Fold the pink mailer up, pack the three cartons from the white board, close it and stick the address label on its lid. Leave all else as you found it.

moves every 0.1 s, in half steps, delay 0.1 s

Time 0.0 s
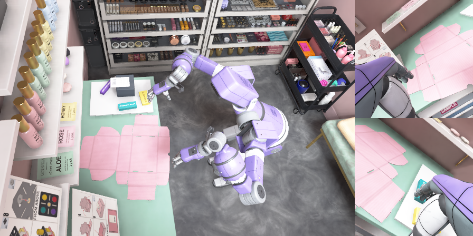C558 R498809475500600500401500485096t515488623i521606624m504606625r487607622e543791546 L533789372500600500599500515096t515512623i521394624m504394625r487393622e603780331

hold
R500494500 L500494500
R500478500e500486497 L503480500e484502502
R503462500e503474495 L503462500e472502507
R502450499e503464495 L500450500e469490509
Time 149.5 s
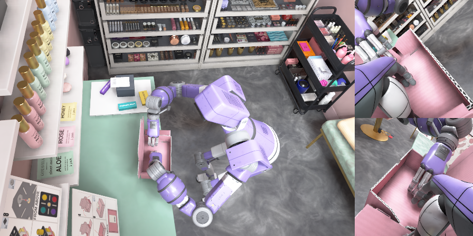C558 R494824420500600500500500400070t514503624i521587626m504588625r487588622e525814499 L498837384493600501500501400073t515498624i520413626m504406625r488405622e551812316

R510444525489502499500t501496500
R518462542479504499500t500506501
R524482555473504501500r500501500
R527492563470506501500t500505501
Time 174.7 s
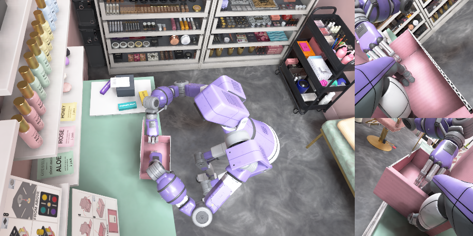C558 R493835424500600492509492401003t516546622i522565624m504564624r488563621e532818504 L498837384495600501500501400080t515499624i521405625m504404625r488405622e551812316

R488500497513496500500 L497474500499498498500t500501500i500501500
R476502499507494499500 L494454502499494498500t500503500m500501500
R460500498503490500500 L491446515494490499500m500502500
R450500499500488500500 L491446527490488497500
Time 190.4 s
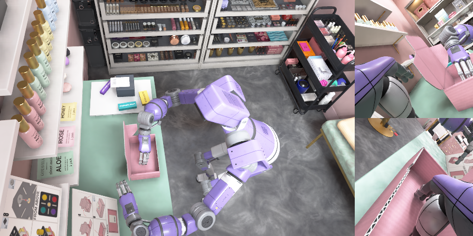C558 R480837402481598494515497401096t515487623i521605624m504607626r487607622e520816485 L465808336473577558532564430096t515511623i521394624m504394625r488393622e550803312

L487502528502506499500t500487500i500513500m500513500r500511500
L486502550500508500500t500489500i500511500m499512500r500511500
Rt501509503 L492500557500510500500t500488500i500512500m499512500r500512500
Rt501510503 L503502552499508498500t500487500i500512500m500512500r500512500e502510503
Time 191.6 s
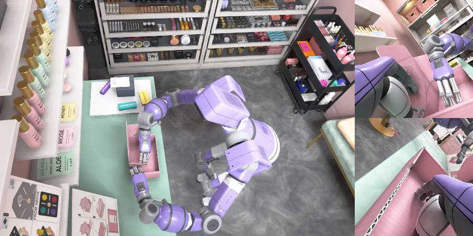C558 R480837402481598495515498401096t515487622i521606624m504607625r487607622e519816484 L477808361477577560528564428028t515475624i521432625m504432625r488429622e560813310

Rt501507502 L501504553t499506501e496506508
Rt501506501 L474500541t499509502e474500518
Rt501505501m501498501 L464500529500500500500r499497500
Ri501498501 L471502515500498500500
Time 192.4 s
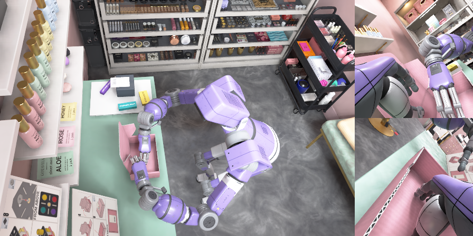C558 R479837402481598495515498401096t515487622i521606624m504607625r487607622e519816484 L477808373478577560526564428030t515476624i521431625m504430625r487430621e557815313

Rt500505501i500496501 L495496440500516500500
Ri500495501 L482498435500512500500
Ri500495501 L470498437
Ri500495501 L468502444499502498500r500501500
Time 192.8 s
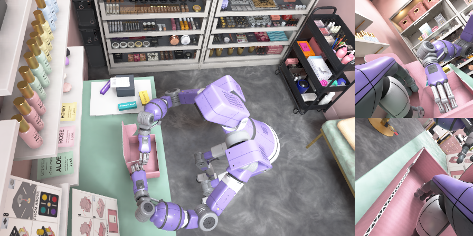C558 R479837402481598495515498401096t515487622i521605624m504607625r487607622e519816484 L477808361484576563518565426030t515476624i521431625m504430625r487429622e554811312

Ri500493502 L479502468
Rt500506501i500491503m501497501 L491502489
hold
Ri500490502
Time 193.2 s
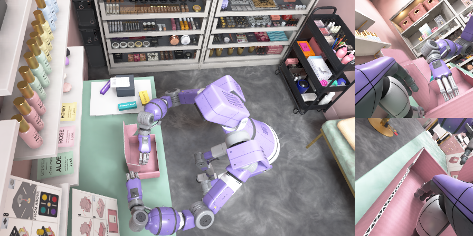C558 R479837402481598495515498401096t515486622i521604625m504607625r487607622e519816484 L473808353485577563518564426030t515476624i521431625m504430625r487430622e550807314

Ri500490502
hold
Ri500490502
hold
Ri500490502m500499499
Rm500500499
Rt502505501i501490502
Rm500502500
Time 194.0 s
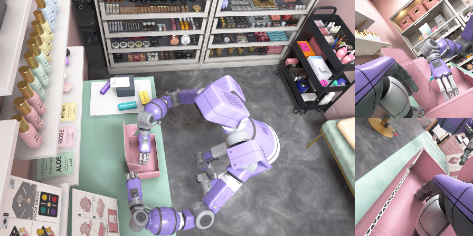C558 R480837401481598494515497401096t514487622i520601625m504605625r487607622e519816484 L473808353485577562518564425030t515476624i521431625m504430625r487430622e550807314

hold
Rt503505501
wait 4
Rt503504501
R500510503 L516504495496494498500
R504490505500500497500t504504501 L550508489487484493500e572512453
R511466504500502497500i501490502 L576510483480476491500e604506435
R515442503500502497500t500500501i501499501 L586510486478474492500e611494437
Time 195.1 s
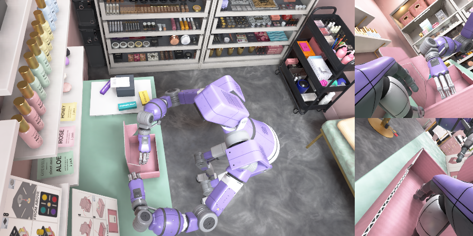C558 R480836402482598494515497401096t516490623i521596626m504606625r487607622e519816485 L478809352483580558524560424030t515476624i521431625m504430625r487430622e557808309

R520426502t498497501i500510499 L586510486478476492500e609480444
R522418503i499513497 L583512485478476489500e605462449
R518434503 L562510491484482492500
R510466503t499500500 L532504498492492496500
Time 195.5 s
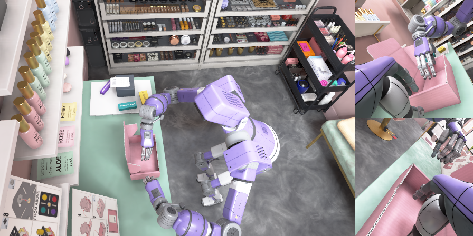C558 R484821402483598495515497401096t516488623i521601626m504606625r487607622e516810484 L496812347479590539543544421030t515476624i521431625m504430625r487430622e581804296

hold
Ri500501500
hold
hold
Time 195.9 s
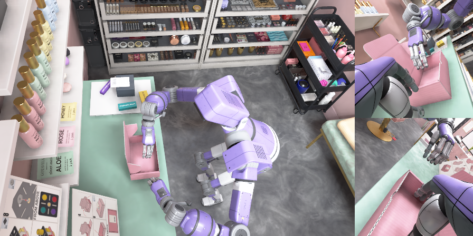C558 R485817403483598495515497401096t515488623i521606624m504606625r487607622e515808484 L500812347480591535547541421030t515476624i521431625m504430625r487430622e586801294

hold
R502500499 L503500500
hold
hold
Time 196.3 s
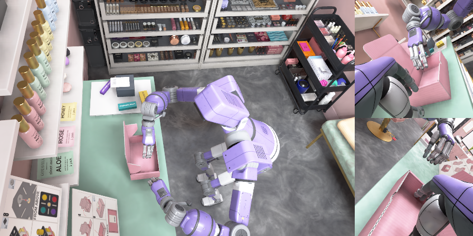C558 R485817402483598495515497401096t515488623i521605624m504606625r487607622e515808484 L500812347480591535546541421030t515476624i521431625m504430625r487430622e586801294

L500500500
hold
L500498500
R501490502e501490502 L500490500e497504505
R501476502e502478499 L500476500e493502511
R500460500e502466496 L500462500e492492512
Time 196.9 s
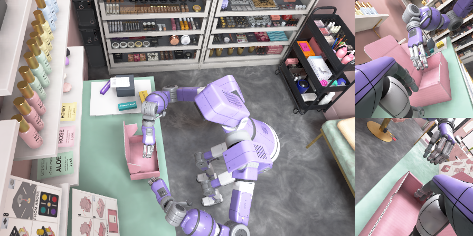C558 R485815403483598495515497401096t515488623i521605624m504606625r487607622e515807484 L500810347479591535546541421030t515476624i521431625m504430625r487430622e586801294

R500450500501500502500e501458494 L500452500e490484513
R500446500e502454496 L500448500498500501500e489476512
R500452500e503456498 L500452500e492472509
R500458500e504460499 L500456500e495472509
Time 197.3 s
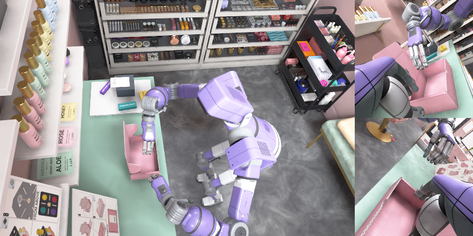C558 R485804403482598495515498401096t515488623i521605624m504606625r487607622e515798483 L500799347479591535546541421030t515476624i521431625m504430625r487430622e584798297

R499464498e506462498 L500462500e496472508
R499462498498500501500e506462498 L498462501e496470508
R500460500e507460499 L500462500e497470510
R501460502e507458499 L500460500e496470511
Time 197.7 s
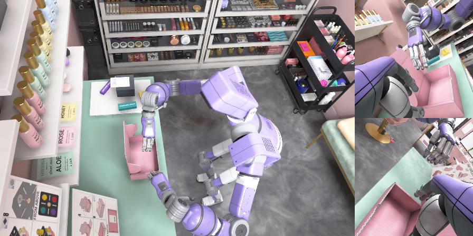C558 R485795402482598495515497401096t515488623i521605624m504606625r487607622e516789483 L500790347479591535546541421030t515476624i521431625m504430625r487430622e583791298

R500466500e509460498 L500464500e497470512
R500482500500500497500e512470498 L500482500502500499500e503478513
R500496500 L500496500e502492512
R500504500 L500504500
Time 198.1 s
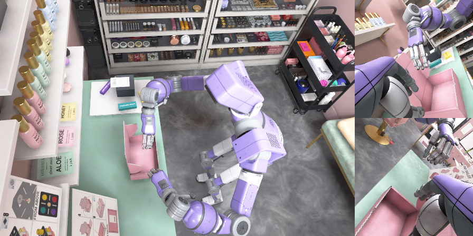C558 R485789403483598495515497401096t515488623i521605624m504606625r487607622e518781482 L500784347479591535546541421030t515476624i521431625m504430625r487430622e582785301

hold
hold
hold
R512510544493508495500 L515514503496502498500
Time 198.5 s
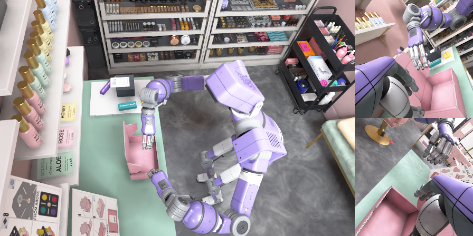C558 R485790402483598495515497401096t515488623i521605624m504606625r487607622e518781482 L500785347479591535546541421030t515476624i521431625m504430625r487430622e583786302

R523524589487514490500 L531532506492502496500
R528528608486516488500 L537538511491502495500
R528528608486516488500 L536538510491502495500
R528528606484516487500 L536540507491504495500
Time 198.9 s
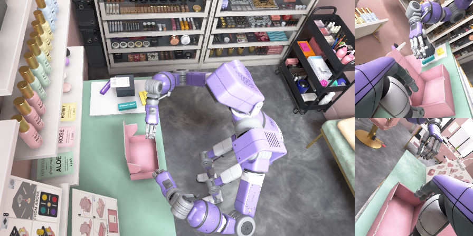C558 R490795421488598487504488401096t515488623i521605624m504606625r487607622e528786498 L507792348482594530546535419030t515476624i521431625m504430625r487430622e588786301

R528530606484516487500 L536540507491504495500
R527528604487516487500 L535538508491502495500
R524526598488516489500 L533536507492502493500
R516516559492510493500 L521522504
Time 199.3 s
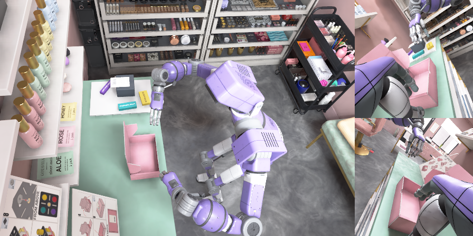C558 R497801443495597477490476403096t515488623i521605624m504606625r487607622e549786519 L515801349486596524546528415030t515476624i521431625m504430625r487430622e595787299

R505506519
hold
R499502498
hold
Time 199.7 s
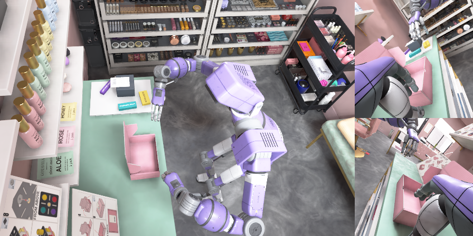C558 R498802448496597474487474404096t515488623i521605624m504606625r487607622e557784525 L516803349488596523546526415030t515476624i521431625m504430625r487430622e598786299

hold
hold
R501502502
hold
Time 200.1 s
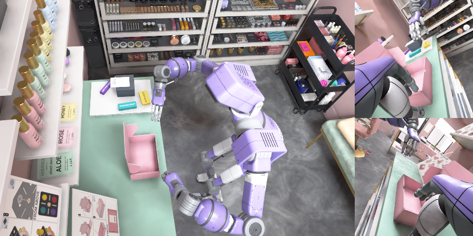C558 R498802448496597475487474404096t515488623i521605624m504606625r487607622e557784525 L516802349488596523546526415030t515476624i521431625m504430625r487430622e597786299

hold
hold
R486502527507522499500t500510501i500494501m500495500r500494500 L507500487498496501500
R471504554516546500500t500515502i500489501m500489500r500489500e531466532 L516498475498494501500
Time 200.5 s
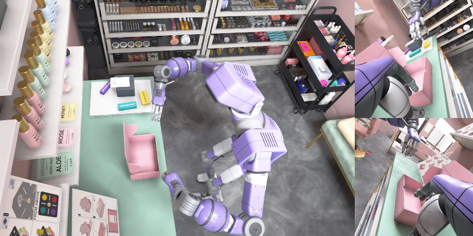C558 R498803449496597475485475404096t515488623i521605625m504606625r487607622e557784525 L516802349488596523546526415030t515475624i521431625m504430625r487430622e597786299

R468504566518556501500t500508501i500489500m500488500r500489500 L520498471499494498500
R467504565518554501500t500505500m499495500r500496500 L518498471499492498500
R466504563520554502500t500503500i500500499m499495500r500496500 L515498470500492500500
R466506563520554502500i500499500m500498500r500496500 L518498471500492500500
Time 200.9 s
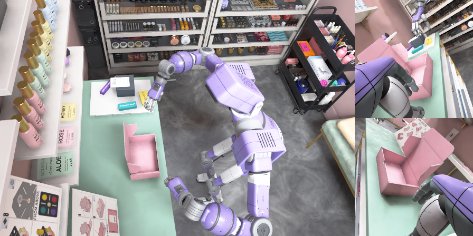C558 R491804464489599492447488416078t515500625i521592625m504595625r487596622e564775532 L520802343486597522551525418030t515475624i521431625m504430625r487430622e604784297

R464506564520554502500t500514501i500492501m500494500e506482508 L518498471500492500500
R464506564518554503500t500502500i500498500m500499500 L518498471500494500500
R464506564520554502500t501511500i500494500m500496500 L518500471500494500500
R464510564518552501500t500493499i500504499m500501500 L518500471500492500500
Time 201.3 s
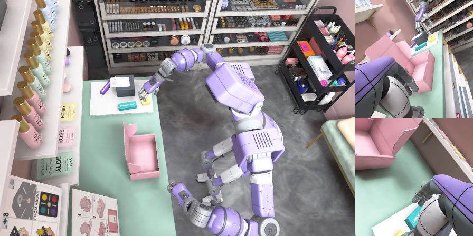C558 R483805479488599511418497443066t515508625i521588626m504590625r488592622e566770534 L524801336485597521555526421030t515475624i521431625m504430625r487430622e611782297

R464528564511534501500 L518498471499492498500
R469544561506514501500 L516498475499492498500
R481534538 L509498485
R493512513502502499500t500499500 L503500495
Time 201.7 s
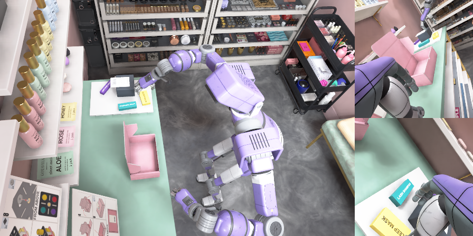C558 R476812493492598520408500462073t515503624i521591625m504591625r488592622e564771533 L527801330484597520560526424030t515476624i521431625m504430625r487430622e616783298

R500502500
hold
R502504499
R503526498
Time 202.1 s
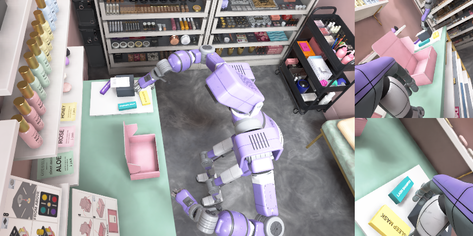C558 R476812493492597521407501462074t515502624i521591625m504591625r488592622e564772533 L528801330484597520560526424030t515475624i521431625m504430625r487430622e617783299

R503552495
R505560496500502500500
R505560496
R503554498
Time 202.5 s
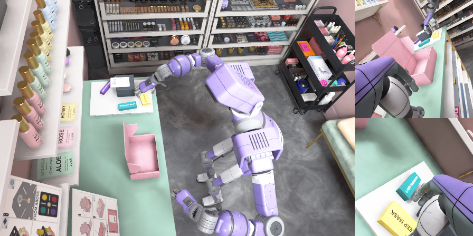C558 R477823492492597521407501463074t515502624i521591625m504591625r488592622e566776532 L528801330484597520560525424030t515475624i521431625m504430625r487430622e617783299

R502544499
R502536499
R500528500
R500516500
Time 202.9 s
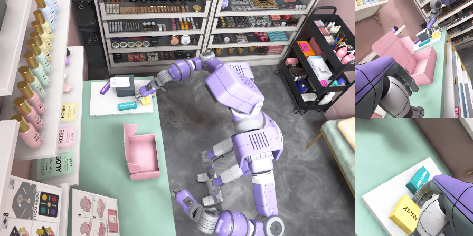C558 R477832492492597521407501463074t515502624i521591625m504591625r488592622e567782530 L528801330484597520560526424030t515475624i521431625m504430625r487430622e617783299

hold
hold
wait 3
R497498500
hold
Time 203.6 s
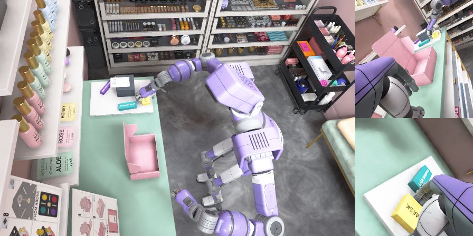C558 R477833492492597521407500463074t515502624i521591625m504591625r488592622e567783529 L528801330484597520560526424030t515475624i521431625m504430625r487430622e617783299

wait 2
Rt500505500i500493501m500495500r500496500
hold
Rt500505500m500495500r500496500
Rt500504500i500496500m500495500r500495500
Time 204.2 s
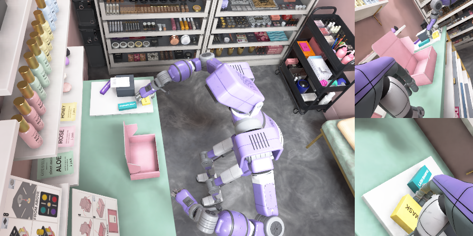C558 R477833492492597521407500463066t515506624i521586626m504587625r488589622e567783529 L528801330484597520560526424030t515475624i521431625m504430625r487430622e617783299

Rt500504500m500495500r500495500
Rt500504500i500496500m500495500r500495500
Rt500504500i500496500m500495500r500495500
Rt500504500i500496500m500495500r500495500
